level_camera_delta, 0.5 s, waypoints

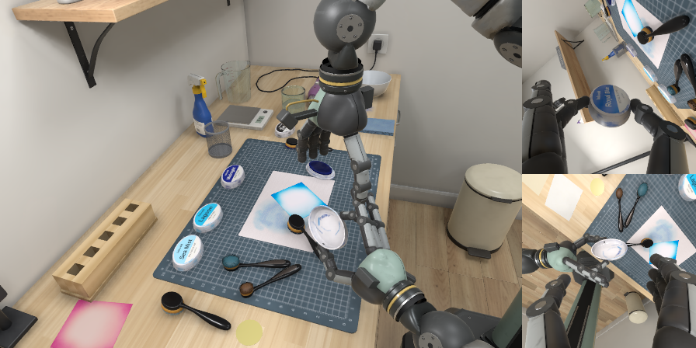R 99 356 468, 1 100 -1, -43 1 90, 117, tips 0 -68 145, 23 67 147, 0 67 147, -23 66 147. L 106 489 448, -48 0 88, -55 77 -30, 58, tips 0 40 145, 23 -88 141, 0 -36 146, -23 -88 141. Camera 1393, -4 61 79, 100 7 0

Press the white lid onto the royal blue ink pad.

R500500500500502500501t500500500i500500500m500500500r500499500 L500500500555500399486t500483497i500500500m500526494r500500500
